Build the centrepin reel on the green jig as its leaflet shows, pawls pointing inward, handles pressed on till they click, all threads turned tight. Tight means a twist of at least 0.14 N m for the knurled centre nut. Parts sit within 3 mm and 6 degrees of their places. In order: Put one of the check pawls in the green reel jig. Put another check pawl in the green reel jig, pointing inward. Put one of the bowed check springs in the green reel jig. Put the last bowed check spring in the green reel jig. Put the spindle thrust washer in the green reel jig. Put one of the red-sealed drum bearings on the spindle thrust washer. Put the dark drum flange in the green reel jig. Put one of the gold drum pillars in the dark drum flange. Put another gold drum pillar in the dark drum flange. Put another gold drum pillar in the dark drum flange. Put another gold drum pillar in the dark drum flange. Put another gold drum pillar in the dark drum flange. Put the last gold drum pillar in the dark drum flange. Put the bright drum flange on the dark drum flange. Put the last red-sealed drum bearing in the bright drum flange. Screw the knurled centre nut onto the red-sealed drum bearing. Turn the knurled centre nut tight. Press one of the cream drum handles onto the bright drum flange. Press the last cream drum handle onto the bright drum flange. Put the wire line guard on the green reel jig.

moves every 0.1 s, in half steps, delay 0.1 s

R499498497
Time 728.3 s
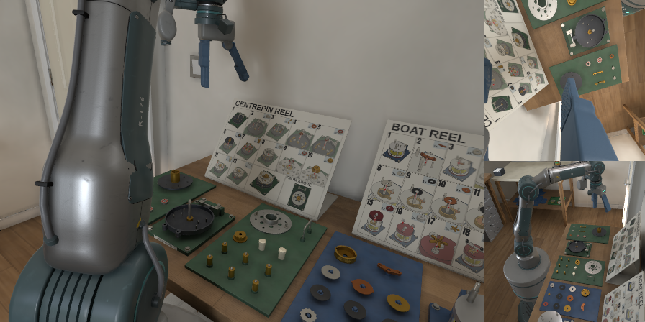C522 R479527436500600499407500463090e468473342

B502503500
B507512500
B514523500
B521534499
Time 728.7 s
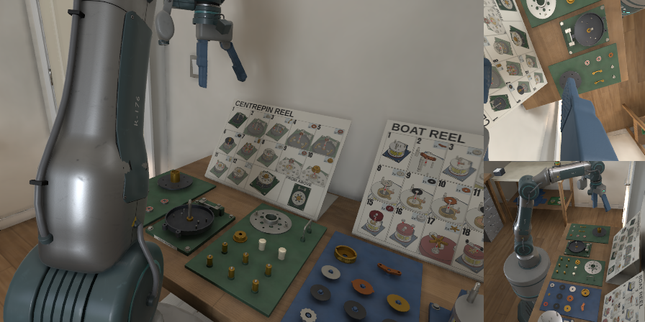C522 R477527436499600499407499463090e466473343

B526543499
B530549499
R500496496 B532552500
B532552500
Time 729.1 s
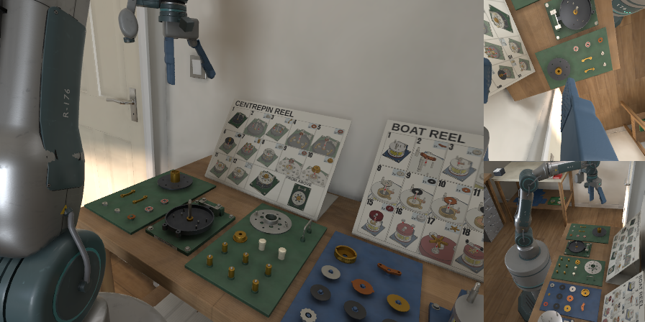C522 R453527440500600499407499464090e445473346

B531550499
B528545499
B523537500
B516527500
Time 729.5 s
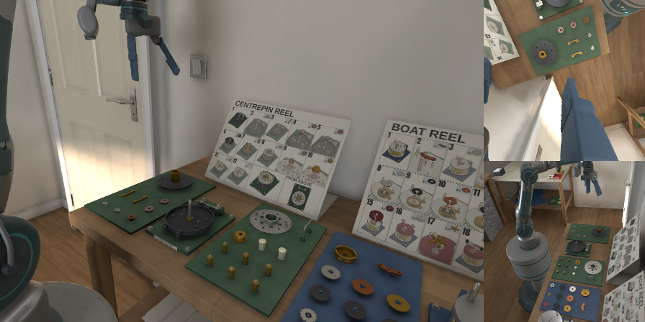C522 R429527445500600499407500464090e421473351

B509516500
hold
hold
hold
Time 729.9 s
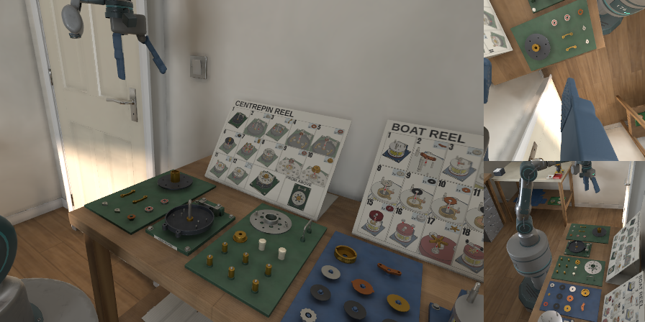C522 R422527446500600499407500464090e412473352

hold
hold
hold
hold
R496510488491496496460
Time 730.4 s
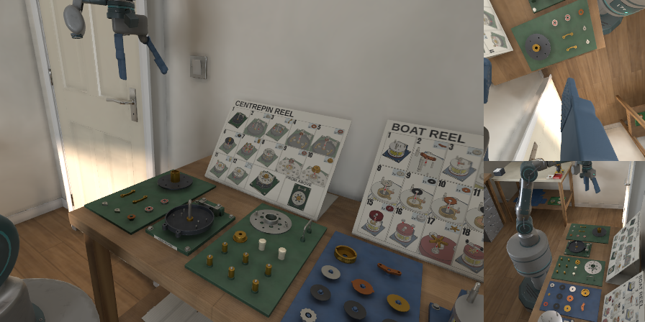C522 R423527446500600499407499464090e412473353

R492528476478492491460
R488556465465488486460
R485578457457486484460
R486588454452484481460
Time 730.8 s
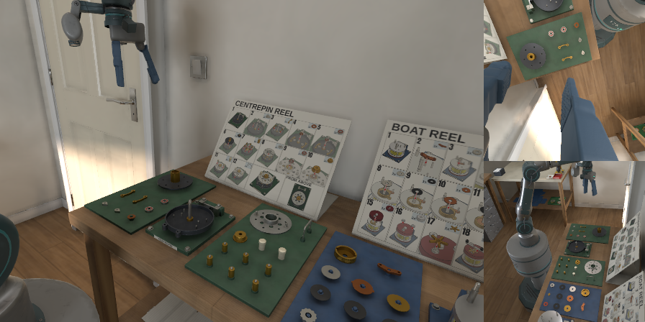C522 R422534442506599484409499459058e411475357

R486592451451482478467
R485594451453482477500
R485594450456482476500
R485594453457482475500
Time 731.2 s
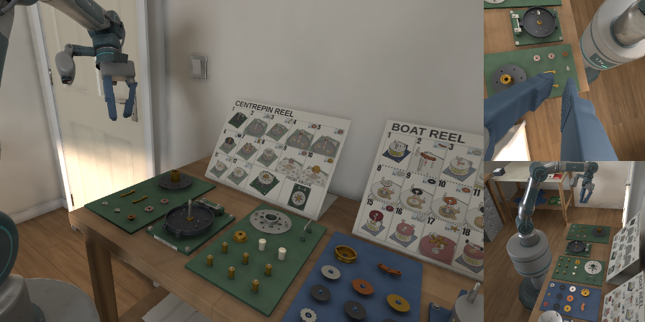C522 R419554432525585453415496448017e406480369

R486596454457482475500
R485596453458482473500
R487596454460482473500
R486592456463484472500
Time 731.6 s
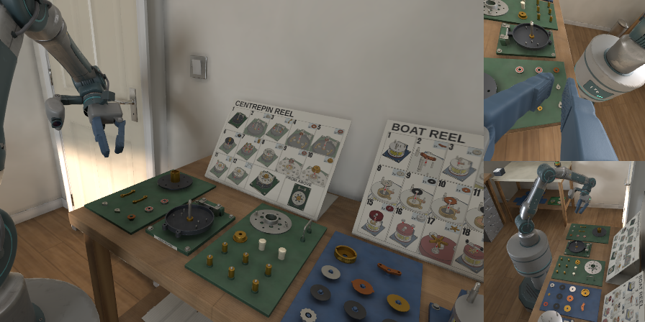C522 R416576422547559434422494438017e398490383

R487586461467484475500
R490568470476488481500
R495546480486492487500
R500522489
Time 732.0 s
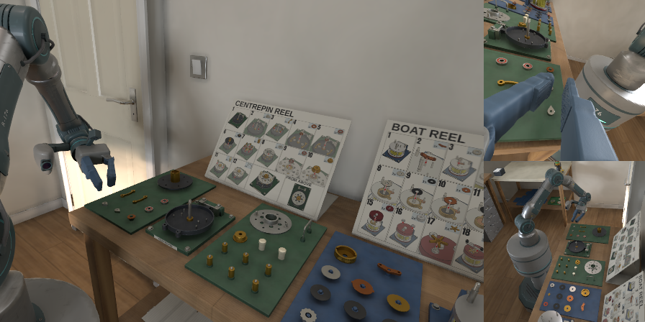C522 R414594414564531430428492431017e389504396

R501504496500500500500
hold
hold
R499498498500500500500
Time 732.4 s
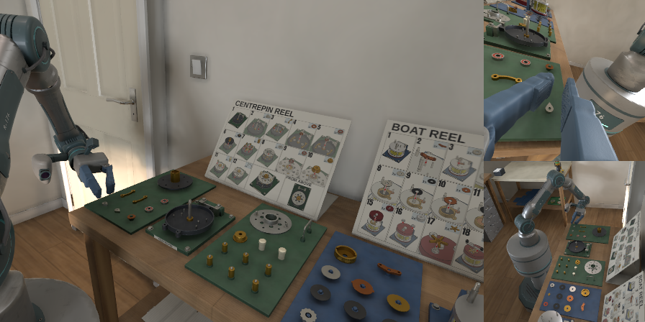C522 R414597413566527430429492430017e387507398

R499498498
R500504500
R501516502
R501524502
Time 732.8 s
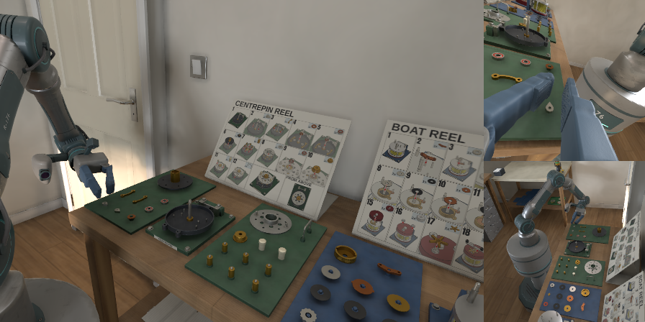C522 R414597413566527430429492430017e387507399

R502528499500498500500
R502524499
R502516499
R502508499
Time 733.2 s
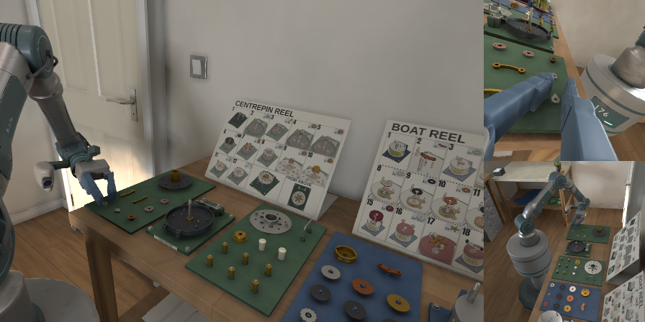C522 R414603414566527430429492430017e387511401

R501502498
R499502498
R499502498500500500493
hold
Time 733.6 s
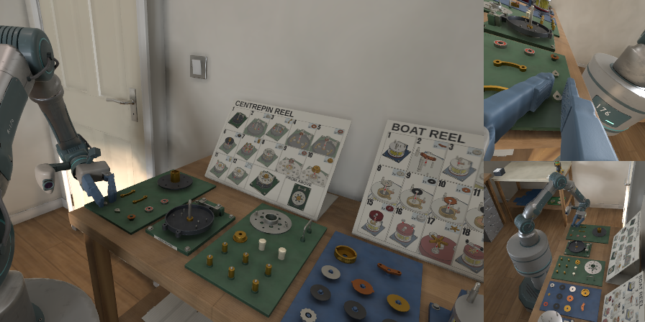C522 R414604414567527430429492430017e386512402

R499502498499500503500
hold
hold
R499500496
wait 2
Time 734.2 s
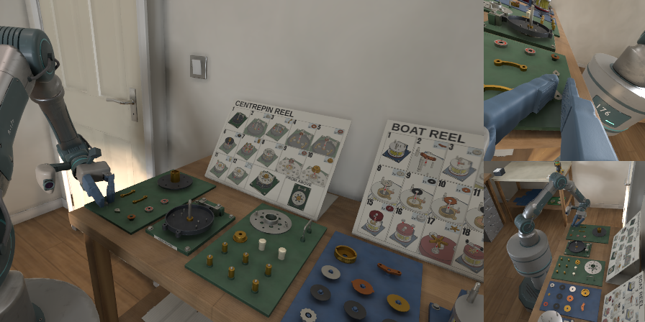C522 R414605414566527430429492430011e387512402

R499492496
R501484496
R515476494
R530474490500502500500
R554474484502504499500
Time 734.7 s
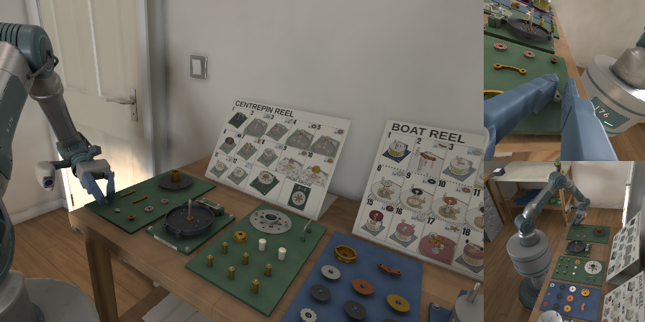C522 R414603414566527430430491430011e388510401

R573476480
R587480476502504499500
R591484475502504499500
R593486474502504499500
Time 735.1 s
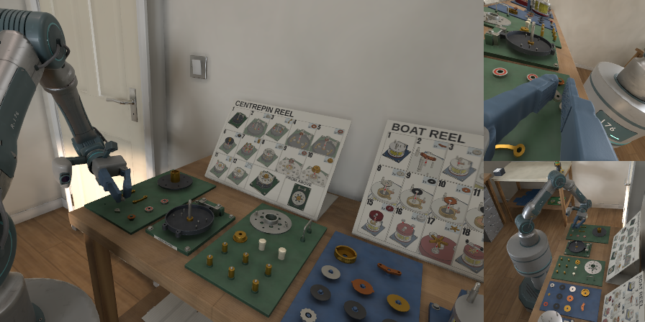C522 R430598410564528429427492432011e397504398

R591490474
R592492475501502497500
R592494475501504497500
R586496476
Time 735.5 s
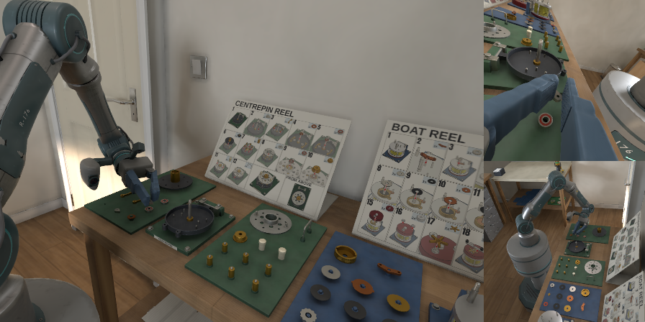C522 R450596405562528427425493434011e409501395

R578498477502502499500
R559502482
R538506490502500499500
R516504495
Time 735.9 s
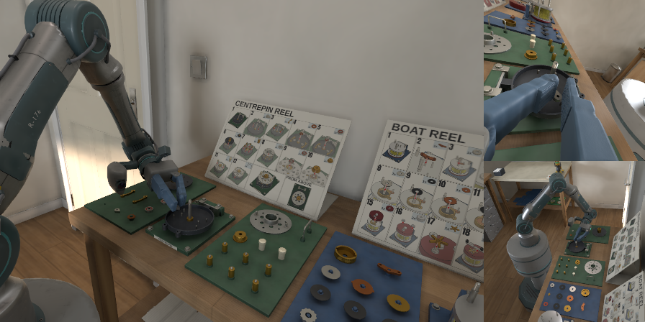C522 R467596400560529426424494436011e419500394

hold
hold
hold
hold
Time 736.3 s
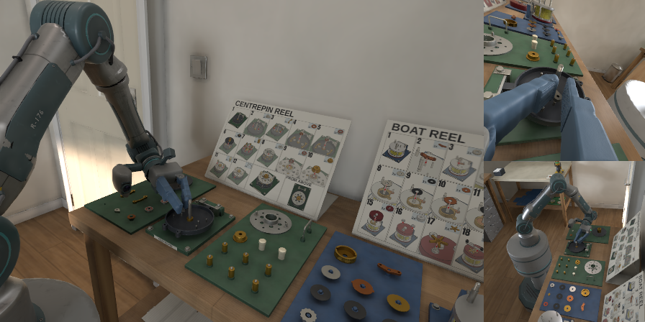C522 R469597400561529426424494436011e421500394

R498496497
hold
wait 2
R500500496502502499500
R501502497502504499500
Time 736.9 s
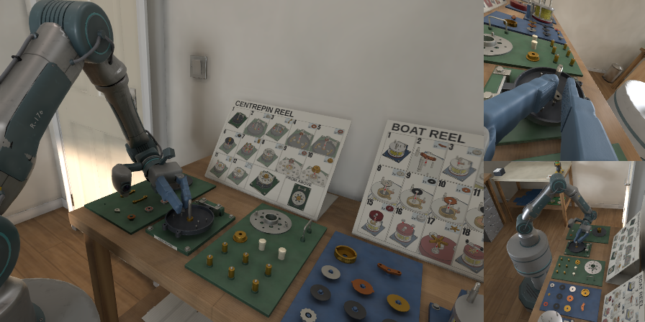C522 R469596400561529426424494435011e421500394

R499504498
R499506498500502500500
R499504498
R499504498
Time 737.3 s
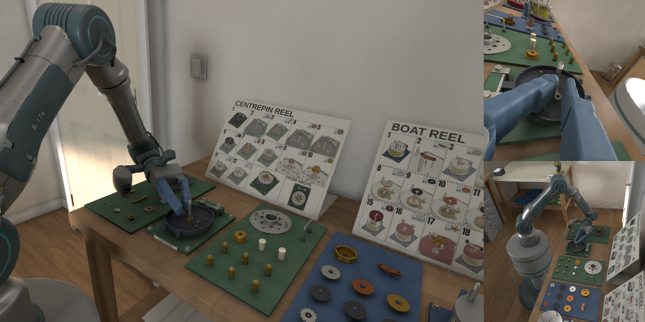C522 R469598400559529425422495437011e421501395

hold
R500502497
R500504497
R498504497
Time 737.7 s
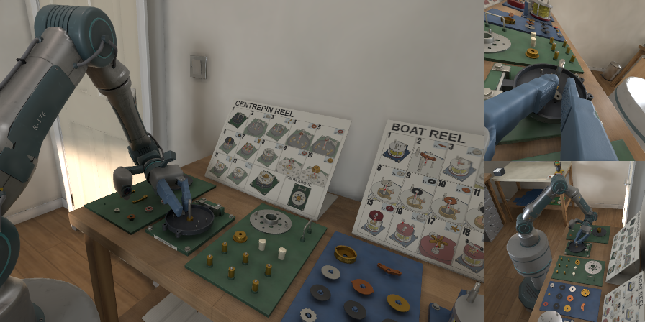C522 R469599400559529425422495437011e421502395

R498502497
hold
hold
hold
R499498496500500500504
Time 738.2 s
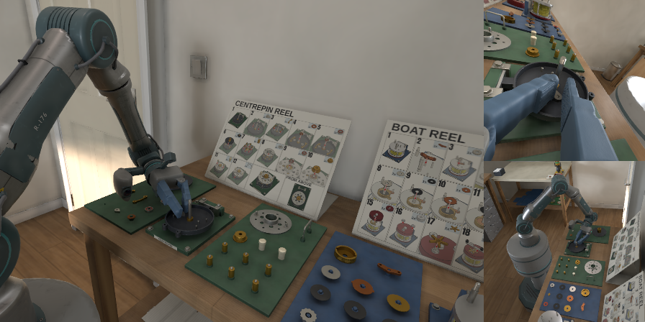C522 R469600400559529425422495437011e422502396

hold
hold
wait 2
R498498497
hold
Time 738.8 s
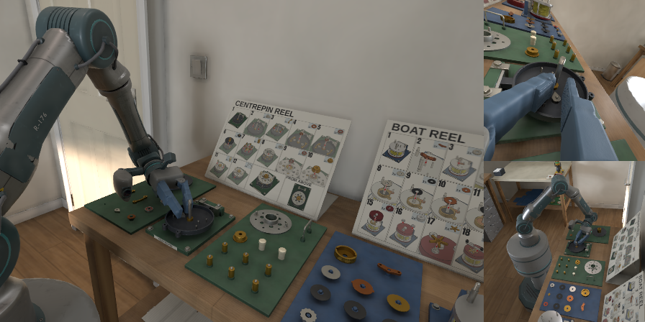C522 R469600400559529425422495437015e422502396

hold
hold
R499494498
R494490499
R480480499
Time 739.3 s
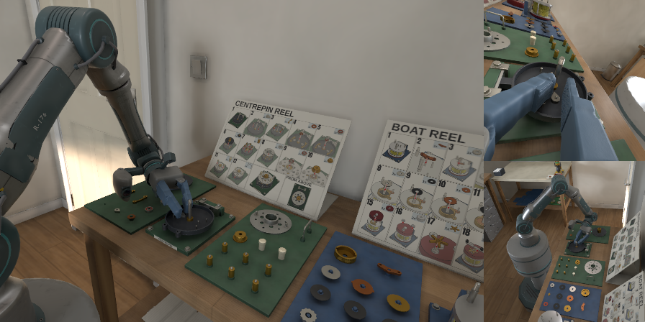C522 R469600400559529425422495437015e421502396

R458470503500498500500
R430474508498496501500
R406484512498494501500
R393496514498494501500
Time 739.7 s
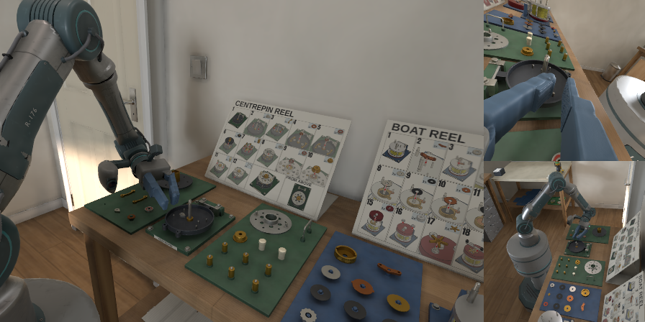C522 R458595401561529426424494435015e416499394

R389502513497494502500
R393510513496494502500
R402514512498496501500
R424516509498498501500
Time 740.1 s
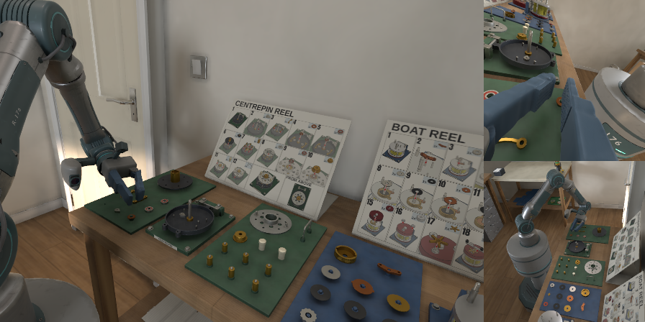C522 R434596405565528429428492431015e401500395

R450516504498498501500
R477510499
R493504498
hold
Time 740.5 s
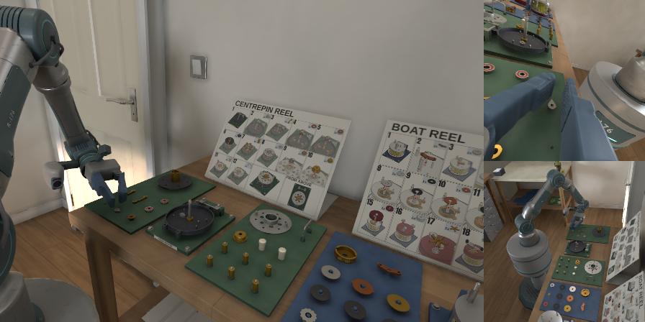C522 R425599406566527430429492430015e393504397

hold
hold
hold
R499506498
R499514498
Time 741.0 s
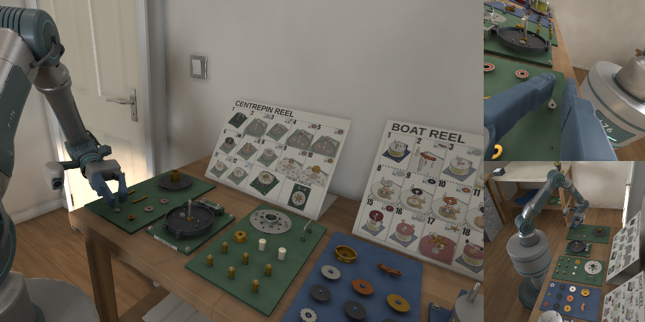C522 R425599406566527430429492430015e393504397

R499518498500498500500
R501516498
R501512498
R502510499
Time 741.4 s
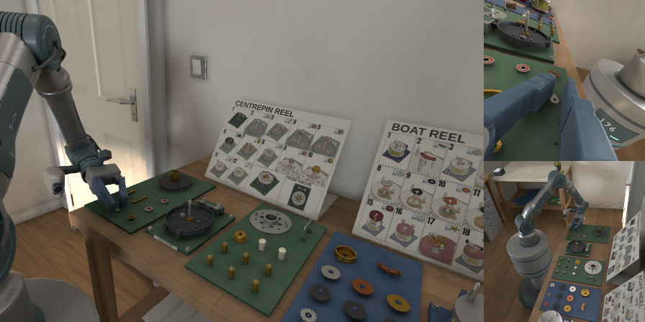C522 R425603406566527430429492430015e393506399

hold
hold
R499500498500500500495
hold
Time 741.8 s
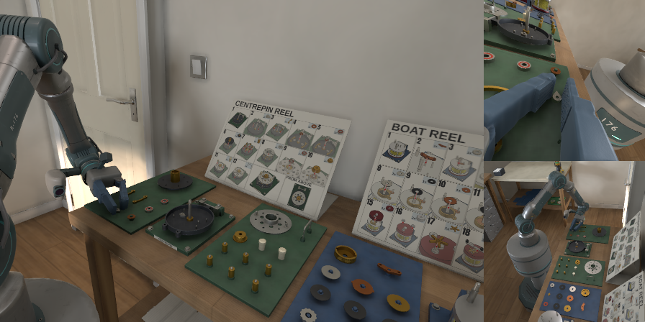C522 R426604406566527430429492430015e393507400

hold
hold
hold
hold
R499492498
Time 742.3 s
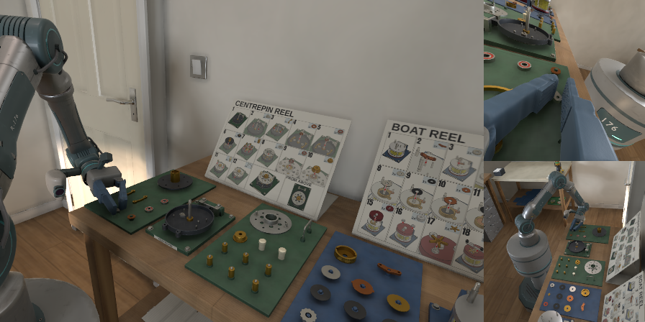C522 R426605406566527430429492430011e393508400

R499482498502502501500
R505468495507514504500
R512458490513530508500
R519454489518546512500
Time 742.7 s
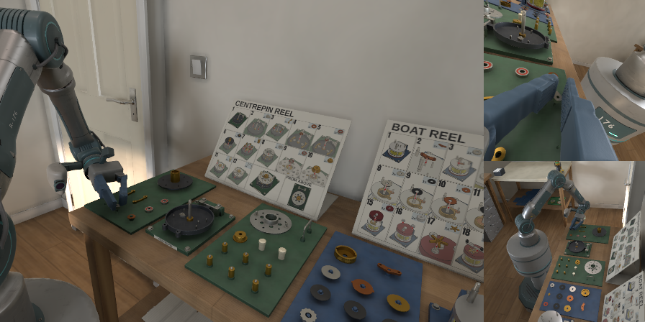C522 R426600406560531426424492435011e395505398

R523456488521556510500
R526460487522562507500
R527464486522564505500
R529466484521564503500
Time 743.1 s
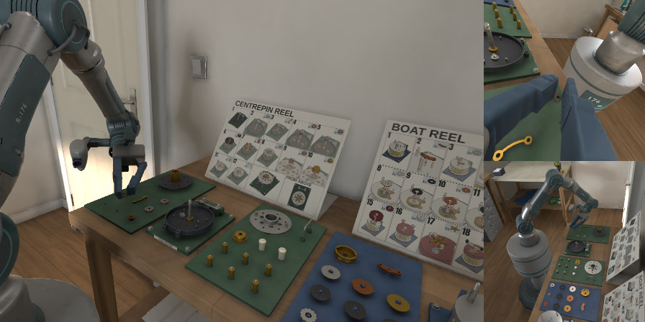C522 R431592404529545415406494465011e410496391

R531468486519562501500
R532470487517562498500
R533474487515564495500
R536476487512564496500
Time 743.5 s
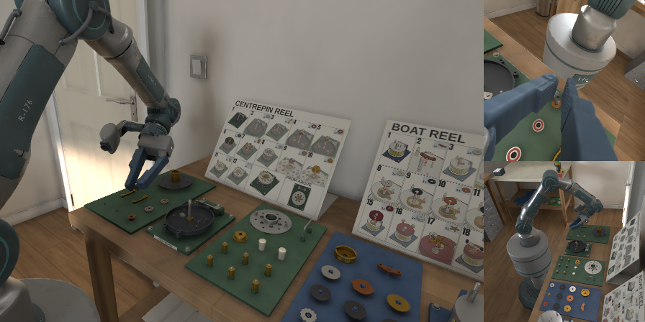C522 R439585401483559421402495518011e425490381

R536478488509564494500
R538480488506564494500
R537482490505564496500
R539484490501564497500
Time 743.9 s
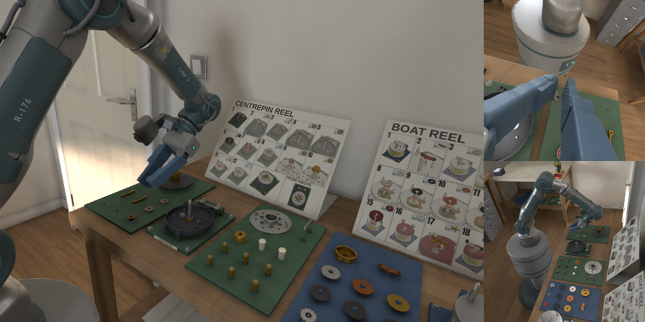C522 R447581399451565442422497562011e437486371

R539484491499564498500
R541486492500564500500
R540490492500564503500
R540492495499564506500
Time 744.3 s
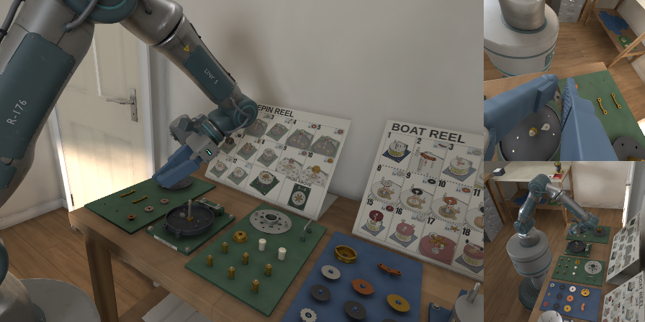C522 R456578398429565472461497592011e445484361

R538494496499564508500
R538498498499564510500
R539500498502564512500
R540506501504562516500
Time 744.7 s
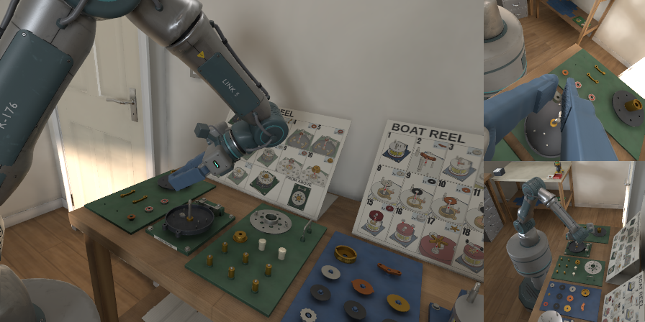C522 R465578398420559509509497600011e452483351

R538512503506560518500
R536524505510560518500
R533532506512558519500
R529550507514550518500
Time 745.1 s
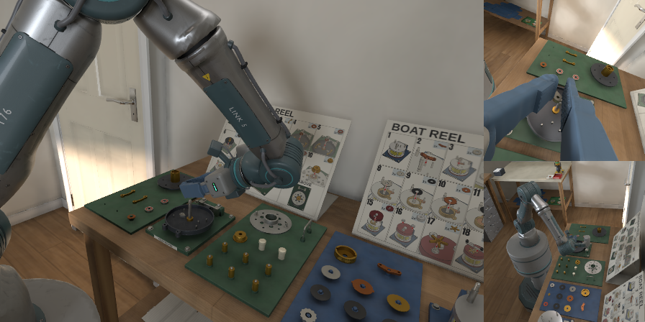C522 R473582399426546548553497585011e459484343

R523564508515540515500
R513560506510524508500
R503546501504510502500
R497524500500502500500
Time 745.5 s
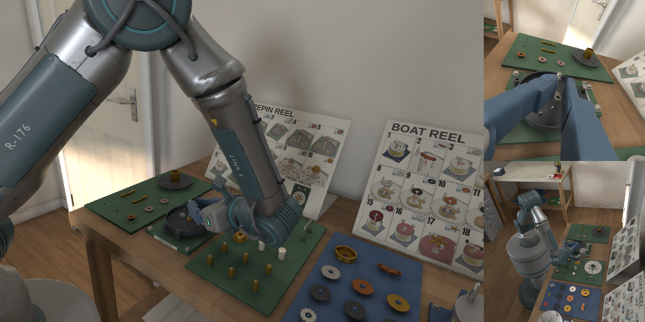C522 R478595401436534569573496569011e470491340

hold
hold
hold
R499500498
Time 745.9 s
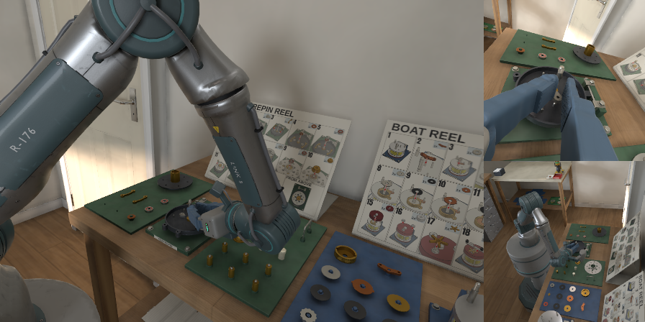C522 R478597401437534569573496568011e472493340

R500504497500502500500
R500506497
R499506498
R499504498
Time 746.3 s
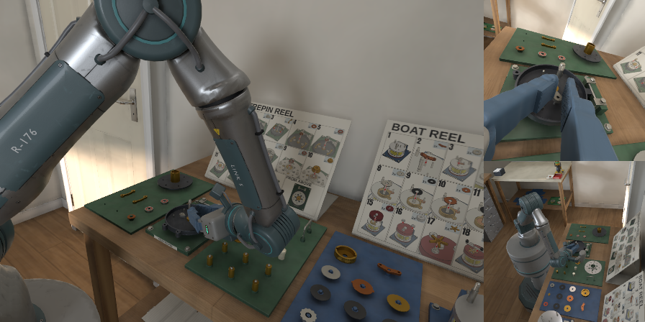C522 R478598400437534570574496568011e472493340

R499502498
R499502498
R497502500
R497504500
